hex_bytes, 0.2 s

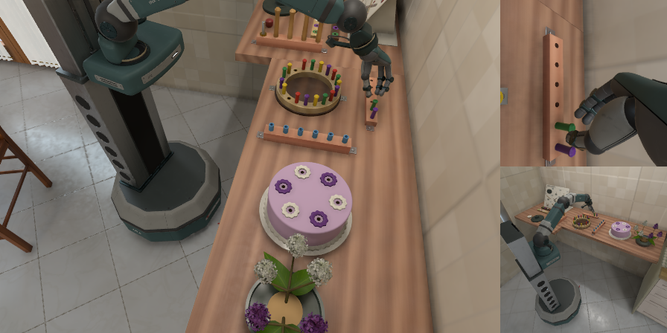R 362 591 713, 9 88 -46, 90 13 41, 22, tips 15 29 124, 21 65 126, 4 65 125. Base. Camera 1537, 0 80 60, 100 0 0

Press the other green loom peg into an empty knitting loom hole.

7EF8228C57FF7FC809C5C800800800800800800800800800800800800
